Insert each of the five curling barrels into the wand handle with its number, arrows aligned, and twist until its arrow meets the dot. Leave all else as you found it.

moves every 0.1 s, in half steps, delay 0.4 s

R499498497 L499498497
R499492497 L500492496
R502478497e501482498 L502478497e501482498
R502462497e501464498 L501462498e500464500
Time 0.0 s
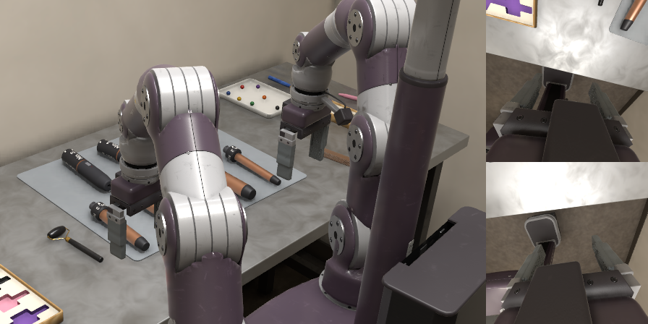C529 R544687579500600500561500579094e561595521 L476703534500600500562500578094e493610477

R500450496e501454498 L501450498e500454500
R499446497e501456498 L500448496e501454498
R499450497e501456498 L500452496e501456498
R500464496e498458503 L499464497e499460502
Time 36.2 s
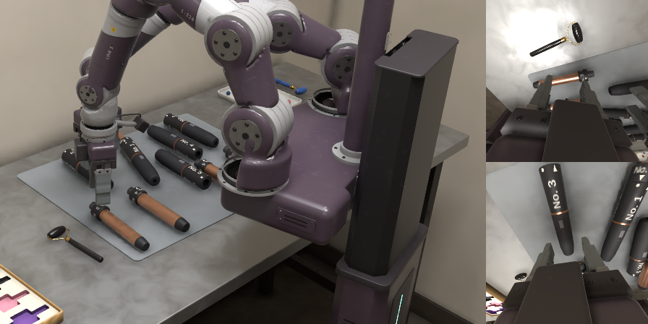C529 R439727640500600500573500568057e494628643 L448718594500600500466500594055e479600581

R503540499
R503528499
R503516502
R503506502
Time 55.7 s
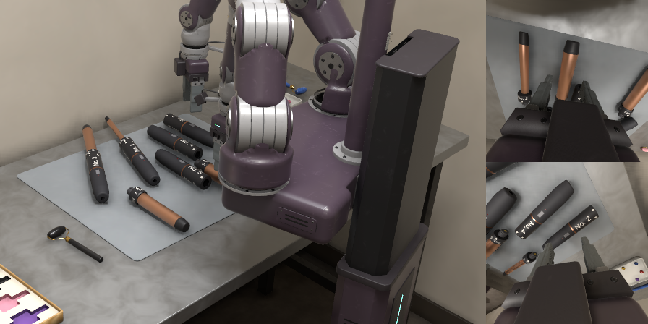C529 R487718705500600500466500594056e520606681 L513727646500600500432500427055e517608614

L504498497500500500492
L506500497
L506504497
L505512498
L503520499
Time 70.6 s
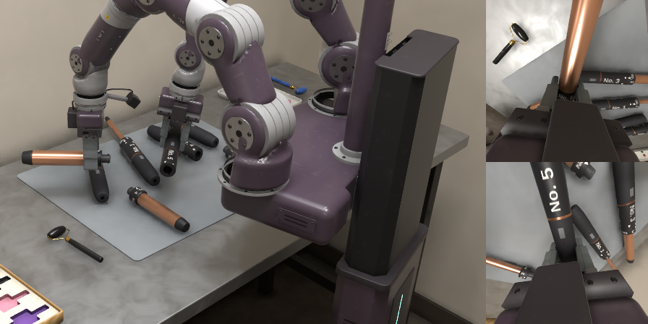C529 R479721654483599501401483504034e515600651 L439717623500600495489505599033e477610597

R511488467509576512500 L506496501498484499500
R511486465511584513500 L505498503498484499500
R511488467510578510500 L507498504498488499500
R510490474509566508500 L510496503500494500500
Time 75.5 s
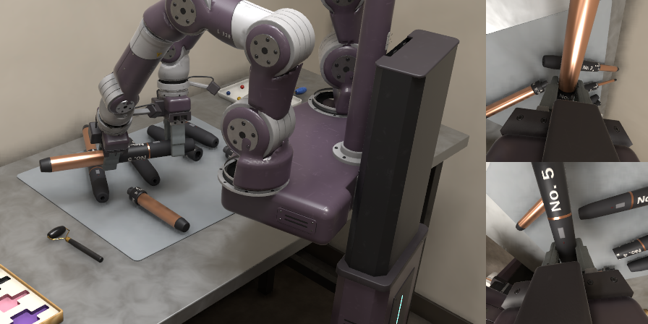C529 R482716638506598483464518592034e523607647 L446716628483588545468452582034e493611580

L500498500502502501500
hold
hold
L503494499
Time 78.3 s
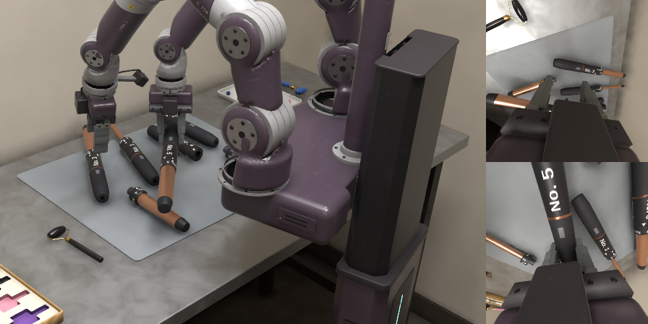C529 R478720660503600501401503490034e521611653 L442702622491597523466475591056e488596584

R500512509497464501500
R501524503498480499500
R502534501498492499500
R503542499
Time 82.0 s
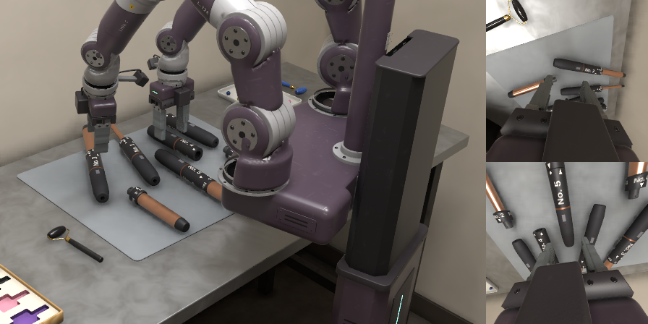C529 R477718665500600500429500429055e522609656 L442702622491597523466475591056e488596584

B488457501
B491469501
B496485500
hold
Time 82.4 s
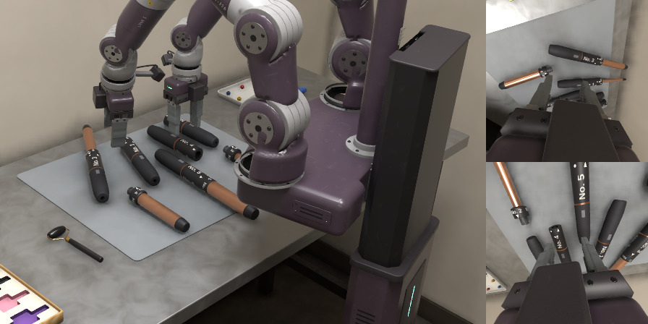C529 R487718675500600500430500429055e530609664 L452702632491597523466475590056e496596592

hold
hold
hold
hold
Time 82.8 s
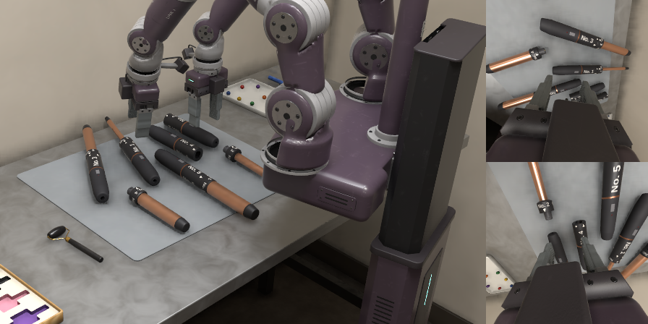C529 R495718684500600500430499429055e539609674 L461702641491597523465475590056e506596602

hold
hold
hold
R488502505 L502502497498490499500
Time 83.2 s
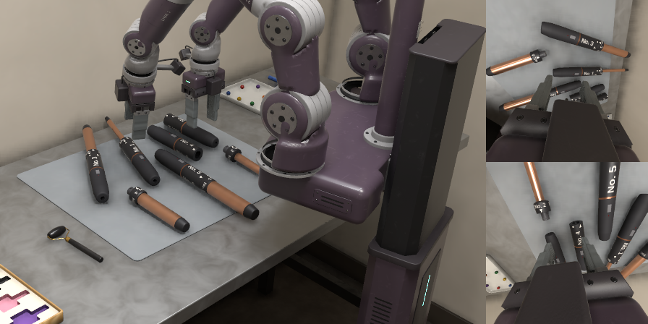C529 R494718683500600500430500429055e539609674 L460702640491597523465475590056e506596602

R473508515500498500500 L504508493498474499500
R447518530500496500500 L508518486495452497500
R425526540500496500500 L509528480494432494500
R413530545500496500500 L508534477493416492500
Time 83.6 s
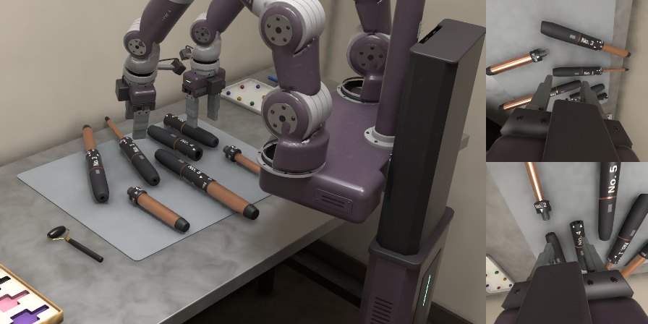C529 R494718683500600500430500429055e539609674 L460702640491597523465475590056e506596602

R419528542501496503500 L509536475493410492500
R441518531501496503500 L513536473494406490500
R467510518 L515536474497406489500
R486502508 L515536474499406490500
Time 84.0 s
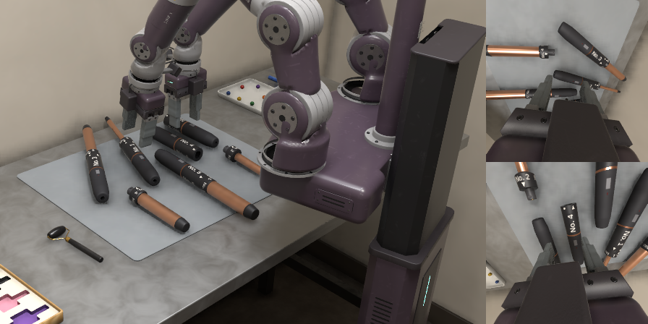C529 R481723689501600499431500427055e531617677 L461707637487598515432480570056e505596604

L513536473501406489500
R501498498 L512536475503406490500
L511536476505408491500
L510530478505422491500
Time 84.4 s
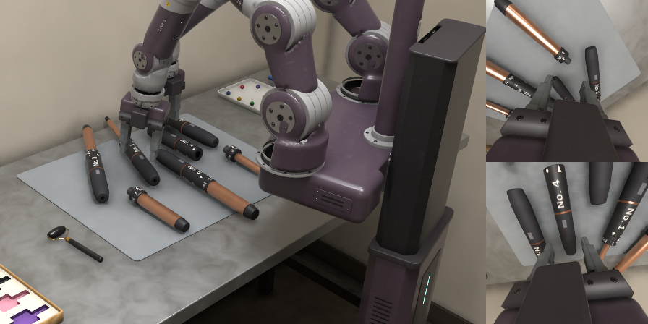C529 R470727695501600499433500426055e523627681 L463716631489599503401489511056e502600608

L507524483506438494500
L506514490504462497500
L506506494501480498500
hold
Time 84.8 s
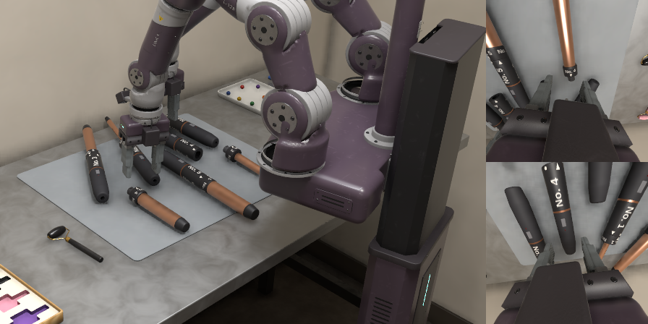C529 R470727695500600500433500426055e523627681 L465724626496600500416497446056e497605608

R502498501
hold
hold
R501506498 L501504494
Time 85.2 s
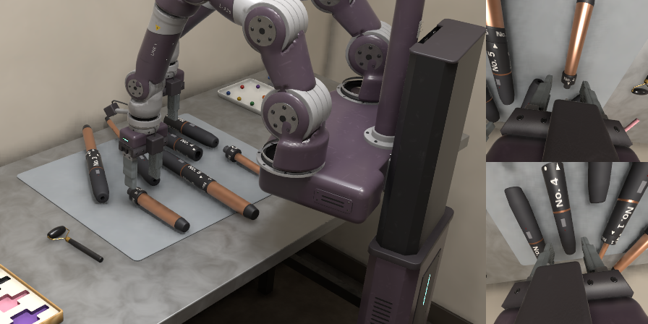C529 R470727695500600500433500426055e523627681 L466727624499600502432501427056e494607607

R501514498500498500500 L501514489
R501528498 L500528491
R501538498 L501538494
R500544500 L501544498
R503540499 L503542499
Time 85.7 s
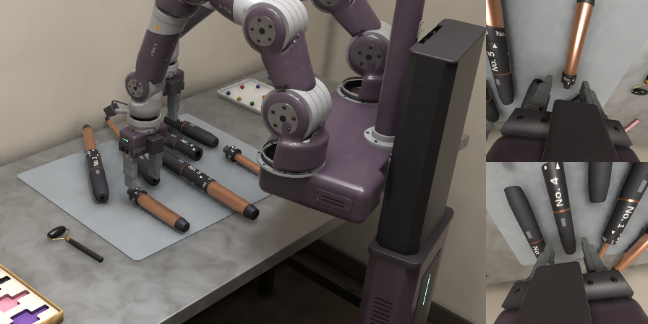C529 R469727695500600500433500426055e522628682 L466727624499600502432500427056e494608607

R503530499 L503530499
R503516499 L502516501
R503504499
R503500499 L503500499
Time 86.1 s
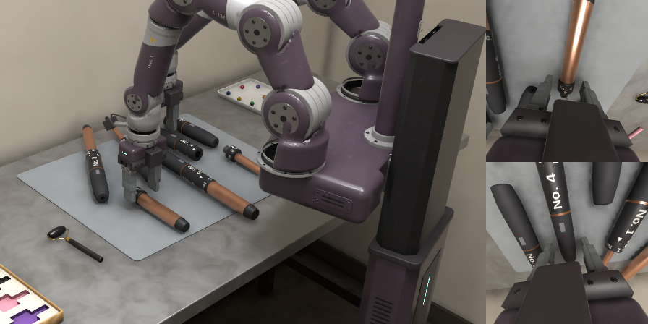C529 R469735695501600500434500425055e520633682 L465735622499600502432500427056e490613608

hold
hold
R502498501502500501460 L502498501499500502460
R502498501502500501460 L503498499499500502460
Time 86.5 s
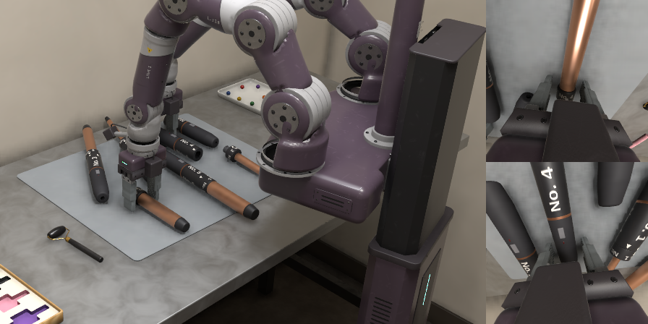C529 R469739695501600500434500425055e519636682 L465740622499600502432500427056e488617610

R503498499500500500460 L503498499500500500460
R501498498500500500490
R503498499500500500490
R503498499499498502490
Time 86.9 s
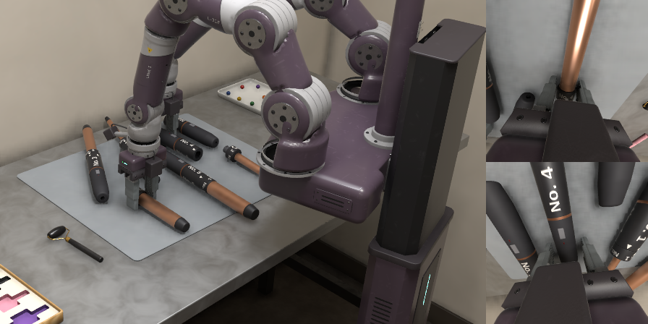C529 R469739695500600500434500425040e519636682 L465740622498600501432500427033e488617610

hold
R503498499500500500500
hold
hold
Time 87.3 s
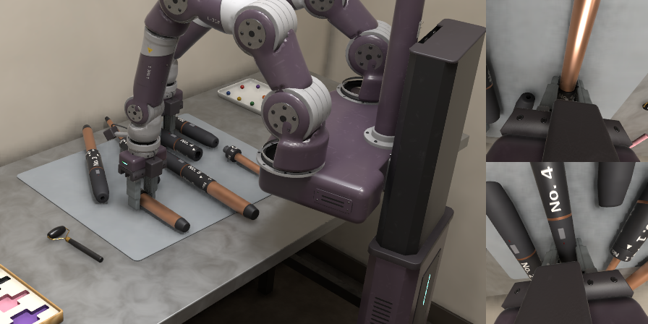C529 R469739695500600500434501425034e519636682 L466740622498600501432500427033e488617610

hold
R502482501 L500482500
R503462499500502500500 L499462502502502501500
R507438492499510502500 L495432509505512496500
R512424482497522501500 L488412516507526488500
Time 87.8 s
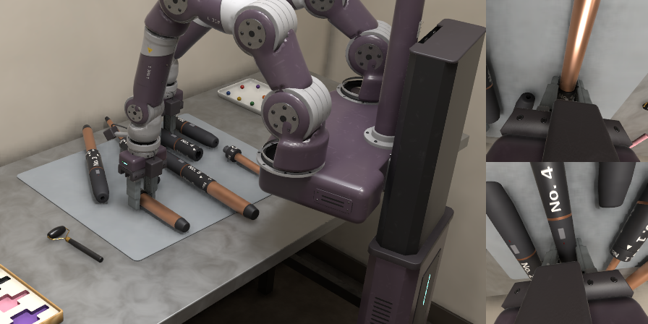C529 R469739695500600500434500425034e519636682 L466740622498600501432500427033e488617610

R525434464496544503500 L482420524507550483500
R537454445494564506500 L478442527508572482500
R546472434495580509500 L484468521506586485500
R550480427495590509500 L491484511504592489500
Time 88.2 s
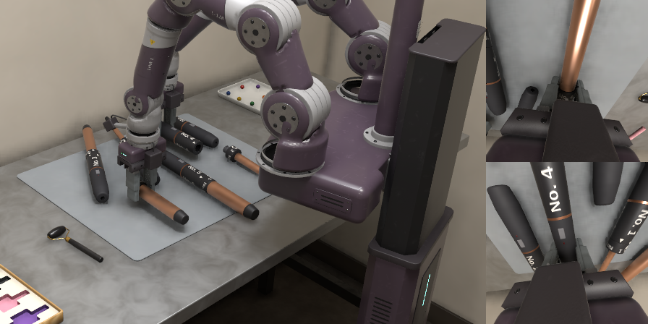C529 R470733695499600500432500427034e522631681 L465732623499600503429501429033e491611608

R554484425497592510500 L494490506501592494500
R555484423499594511500 L494490506498594495500
R554484425500594512500 L494490506498594495500
R554484425503592511500 L494492506497592494500
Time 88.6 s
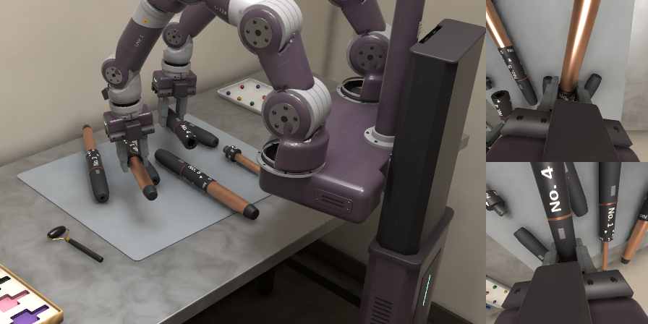C529 R475723686494600499411494455034e530618676 L461720628511599505408512463033e491607606

R554484425506592510500 L494492506496592495500
R554486427507592508500 L496490507497590498500
R548488435506584506500 L505492507497576498500
R542488446506570506500 L513492510497558498500
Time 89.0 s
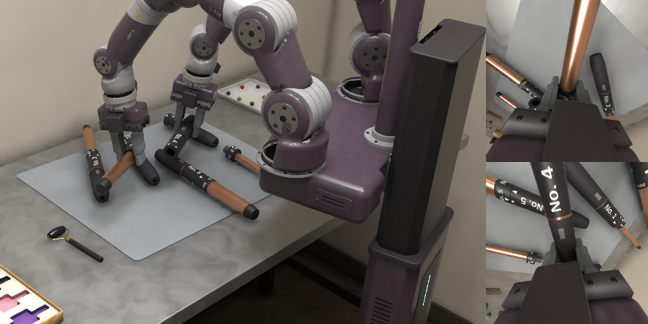C529 R487719669485599505406484530034e539609665 L459718629517598494409518538033e490610610

R528492463505546503500 L519496511497536501500
R516496479502524501500 L522496510497516501500
R508498491500510500500 L515498506
L506498501
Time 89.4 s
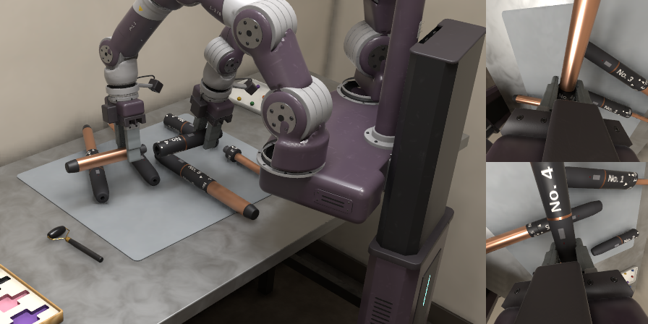C529 R498717654487597520445476580034e548608654 L458716631512598482450522584033e491610614

hold
hold
L508496502502500501500
L514496503
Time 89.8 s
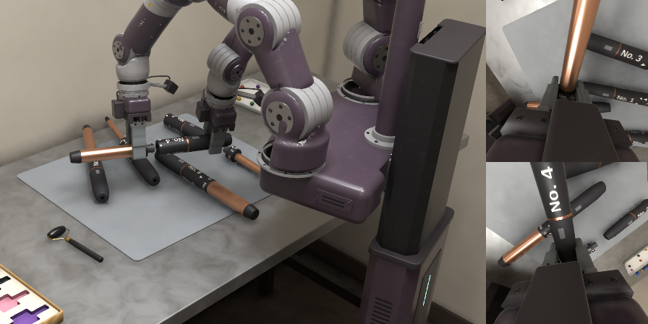C529 R502716649490596525464473590034e549608650 L462716633508597478465523591033e494609617

L516496504
L513496505
L511498504
L511498504
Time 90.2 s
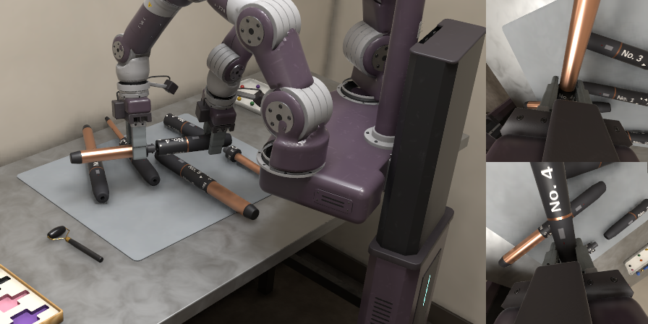C529 R501716648491596525465474590034e549608650 L462716633508597478465523591033e495609617

hold
L504496500
hold
hold
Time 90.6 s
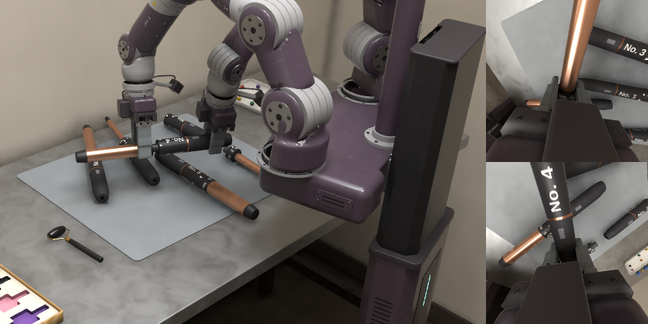C529 R502716648490596525465473590034e549608650 L465716634508597479465523591033e496608617

L508498502
L513498505
L515498506
R503498499498500499500 L513496505502500501500
R503498499490500497500e501500510 L508496502510500503500
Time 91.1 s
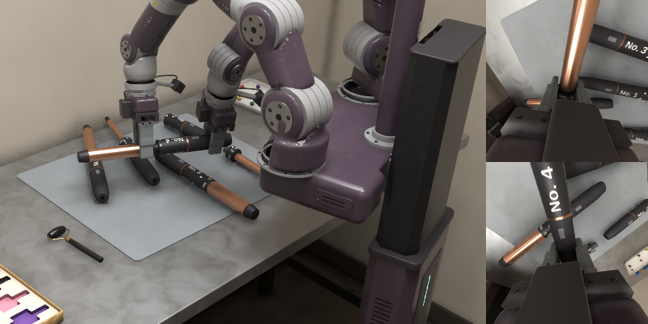C529 R502716648490596525465473590034e549608650 L466716634508597479465523591033e496608617

R501498498482500492500 L505496503519500506500
R502498497475500488500 L505498503526500510500
R500498496468502487500 L504496505533500511500
R500498496467502486500 L503496504534500512500
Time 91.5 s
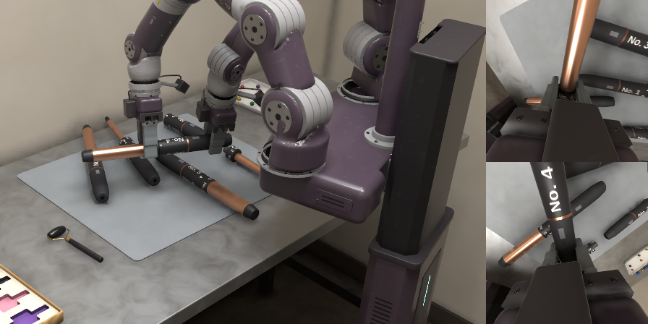C529 R502716649490597524465474590034e549608650 L468716635508597479465522591033e498608618

R500498496466502488500 L503494504534500512500
R500498496466504488500 L503494504533500511500
R498498495467504486500 L503494502532502513500
R497498496470502488500 L503496499528500511500
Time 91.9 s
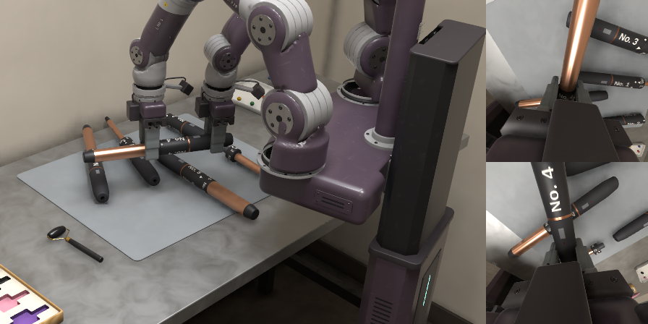C529 R502716648498600506463493593034e548607655 L468716636501600498464502593033e501603611

R497498496475502491500 L501496498523500508500
R498496499487504495500 L499496497513502505500
L495494497
hold
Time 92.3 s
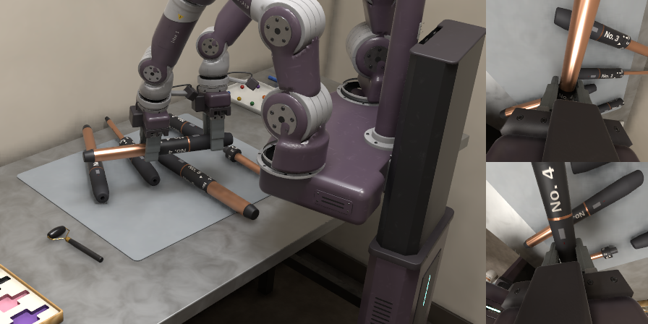C529 R503716647508598481464520591034e544608661 L468716637491597523465476590033e504602604

hold
hold
L501496498503502502522
hold
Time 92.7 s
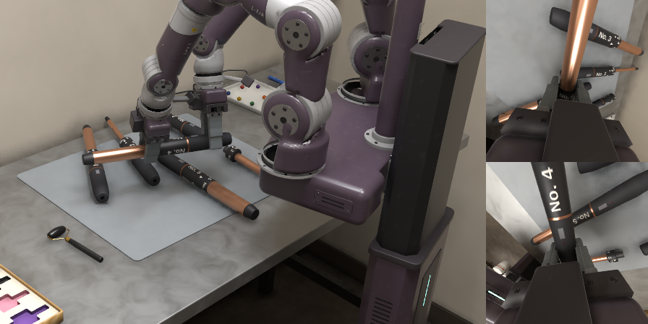C529 R502715647511595472464530588034e542610664 L467716636488594532465466587033e508604599

hold
hold
R501498498498500503500
L500496500
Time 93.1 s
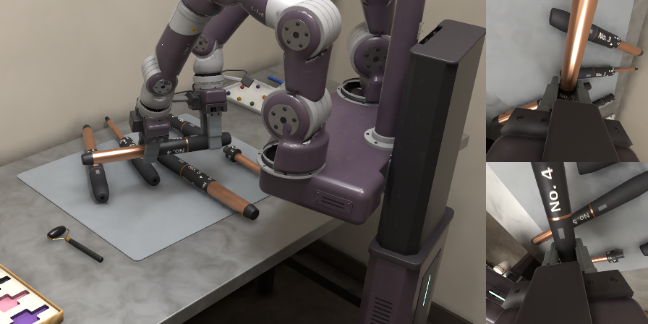C529 R502715647511595472464530588034e542610664 L467716636487594532465466587035e508604599

L499492497498500499500
L497478494492500498500
L492464489489502496500
L489452487485504494500
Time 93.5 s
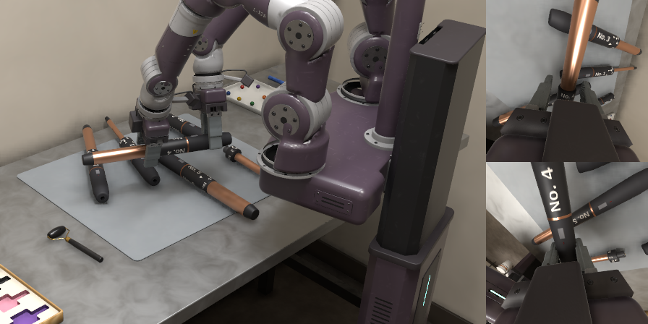C529 R502716647512595470466532588034e542610664 L467716636487593533466464587055e508605598

L491446483482508492500
R501496503499498502500 L499454486481524494500
R499498506501494503500 L508468491484544496500
R493500517503482504500 L522484498489566499500
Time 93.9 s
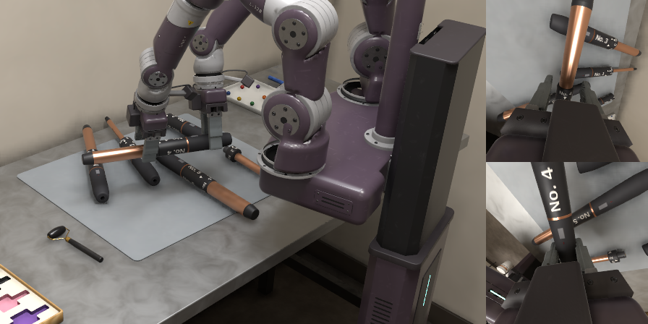C529 R502716647512595470466532588034e542610664 L465712635489595529466469589055e507600599

R483502530504466505500 L529494505493584501500
R475504545506452506500e461508508 L535500508496594500500e500502504
R467504555508442507500e455504511 L535500508496594500500e501504510
R465504558509438509500e459506512 L535500508497594501500e503504511
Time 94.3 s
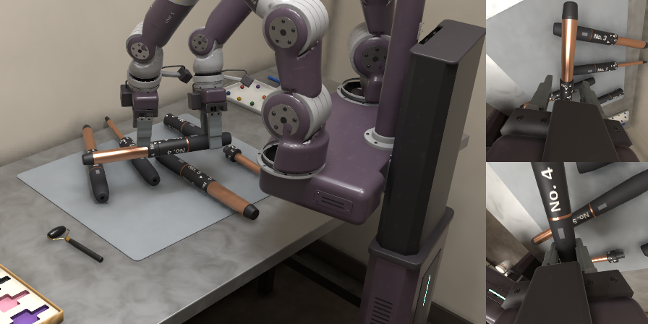C529 R502716647512595471464532588034e541611665 L464703632497598518481481596055e507594599

R464506560508436511500 L536502506497594501500e504500514
R464504560506434515500 L537500507498594503500
R464504560506434515500 L537500507498594503500
R462506559504434514500 L536500506498594503500
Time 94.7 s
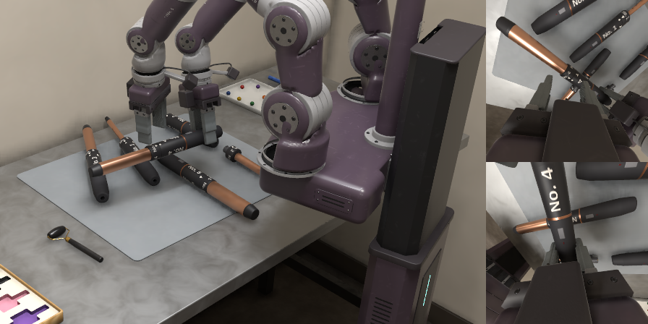C529 R496717656518596480436527572034e534612666 L471702633506599513544486588055e508595601

R461506561501434514500 L533500507498594503500
R462504559501436514500 L533500507501592503500
R462504559499436513500 L535500508501594503500
R462504556497434514500 L535500508501594503500
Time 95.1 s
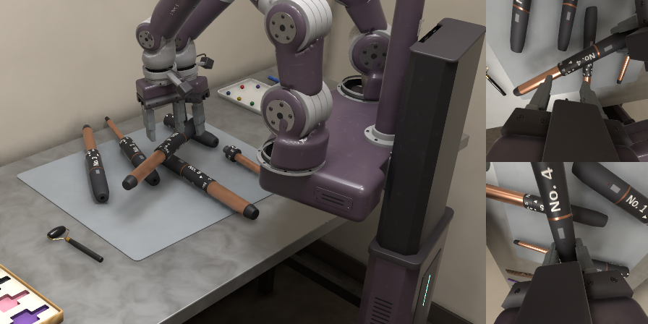C529 R489718669518598493408519534034e529615669 L478703635510599505591489540055e510595604

R463506557495434513500 L533500507503594504500
R464504556495440513500 L533500507503594502500
R468506549494446510500 L533502507503592502500
R478512536496460507500 L533500507503594502500
